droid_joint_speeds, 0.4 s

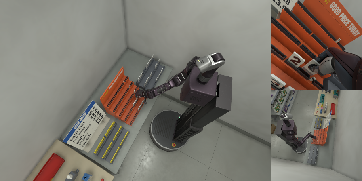R joints 10 9 -46 92 -26 -69 64, 452 -16 145, 14 -3 -99, 97 -19 14, 1, tips 13 32 105, 20 46 106, 6 46 106, -8 35 47, -18 35 43. Torso joints 874. Base. Camera 278 558 1483, 14 -42 -90, -95 -30 -1

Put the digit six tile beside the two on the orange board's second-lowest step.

[0.00, -0.01, 0.00, -0.03, -0.01, 0.02, 0.01, 1.00, 0.000, 0.000, 0.000, 0.000, 0.000, 0.000, 0.000, 0.000, 0.000, 0.000, 0.000, 0.000, 0.000, 0.000, 0.000, -0.001, 0.000, 0.000, 0.000]
